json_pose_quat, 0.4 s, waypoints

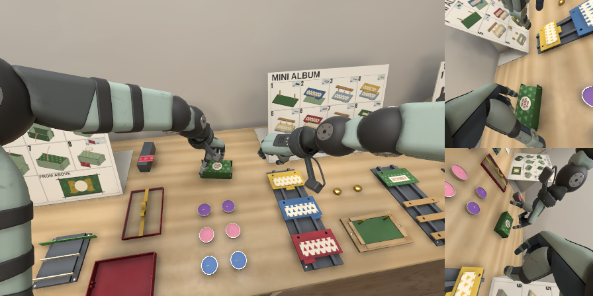R 467 -133 136, 32 -13 -94, 45 89 3, 16, tips 12 20 105, 13 60 106, 5 37 62, -8 34 55. L 499 30 76, -16 15 -98, -78 58 22, 60, tips 13 10 103, 13 -88 104, 6 -37 62, -8 -34 56. Base. Head 0 46. Camera 134 -1 525, 69 0 -72, 0 -100 0
{"right": {"position": [0.467, -0.133, 0.136], "rotation": [0.174, 0.232, 0.957, -0.027], "gripper": 0.016, "thumb": [0.012, 0.020, 0.105], "index": [0.013, 0.060, 0.106], "middle": [0.005, 0.037, 0.062], "ring": [-0.008, 0.034, 0.055]}, "left": {"position": [0.499, 0.030, 0.076], "rotation": [0.041, 0.444, -0.889, -0.103], "gripper": 0.060, "thumb": [0.013, 0.010, 0.103], "index": [0.013, -0.088, 0.104], "middle": [0.006, -0.037, 0.062], "ring": [-0.008, -0.034, 0.056]}, "base": [0.000, 0.000, 0.000], "head": [0.000, 0.801]}

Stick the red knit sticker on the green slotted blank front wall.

{"right": {"position": [0.467, -0.132, 0.136]}, "left": {"position": [0.506, 0.080, 0.097], "rotation": [-0.028, 0.246, -0.947, -0.203], "gripper": 0.035, "thumb": [0.013, -0.006, 0.105], "index": [0.013, -0.066, 0.105]}}
